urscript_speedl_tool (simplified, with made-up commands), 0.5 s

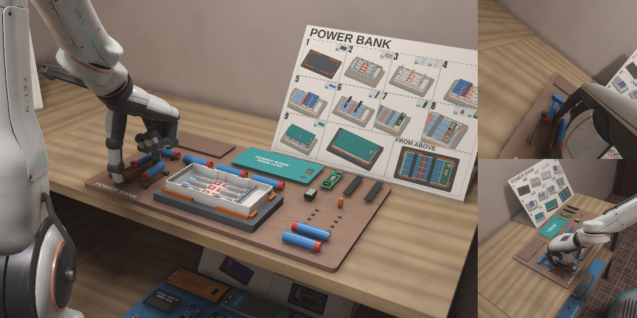R -178 493 996, 0 100 0, 49 0 87, 61, tips 22 10 177, 21 123 178, 9 62 105, -14 57 94, -30 55 85. Camera 527, 2 43 90, 100 -4 0

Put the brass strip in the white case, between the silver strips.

speedl(in_tool([0.000, 0.000, 0.000, 0.00, 0.00, 0.00]), a=5)
rq_move(177)
set_thumb([0.000, 0.012, 0.000])
set_index([0.000, -0.011, 0.000])
set_middle([0.000, 0.000, -0.009])
set_ring([0.000, -0.001, -0.008])
set_little([-0.001, 0.000, -0.007])
